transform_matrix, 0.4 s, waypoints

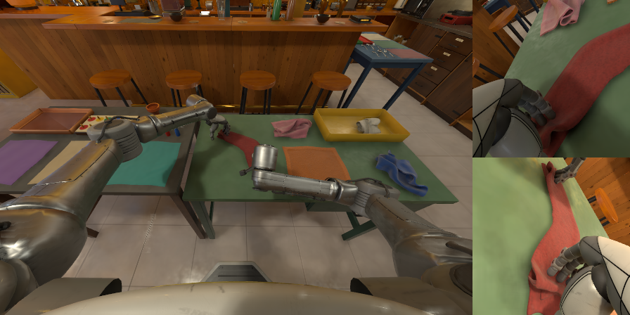R 547 -114 824, -3 -30 -95, 98 18 -9, 74, tips 11 6 134, 25 96 135, 7 96 135, -11 97 132. L 784 93 823, -6 8 -100, -61 79 10, 71, tips 12 -8 134, 25 -95 136, 7 -95 135, -12 -95 131. Base. Head 0 50. Camera 130 6 1415, 64 0 -77, 0 -100 0
right matrix: -0.197 0.980 -0.033 0.547 0.937 0.178 -0.300 -0.114 -0.288 -0.090 -0.953 0.824; gripper: 0.074; thumb: 0.011 0.006 0.134; index: 0.025 0.096 0.135; middle: 0.007 0.096 0.135; ring: -0.011 0.097 0.132
left matrix: -0.790 -0.611 -0.058 0.784 -0.613 0.786 0.080 0.093 -0.003 0.099 -0.995 0.823; gripper: 0.071; thumb: 0.012 -0.008 0.134; index: 0.025 -0.095 0.136; middle: 0.007 -0.095 0.135; ring: -0.012 -0.095 0.131
base: 0.000 0.000 0.000
head: -0.002 0.871

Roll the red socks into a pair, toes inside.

right matrix: -0.202 0.978 -0.045 0.547 0.936 0.180 -0.304 -0.115 -0.289 -0.104 -0.952 0.821; gripper: 0.073; index: 0.025 0.093 0.136; middle: 0.006 0.096 0.135; ring: -0.011 0.096 0.132
left matrix: -0.790 -0.609 -0.066 0.784 -0.613 0.785 0.089 0.094 -0.003 0.111 -0.994 0.820; gripper: 0.070; thumb: 0.011 -0.008 0.134; index: 0.025 -0.093 0.136; middle: 0.007 -0.094 0.136
base: -0.017 0.004 0.000
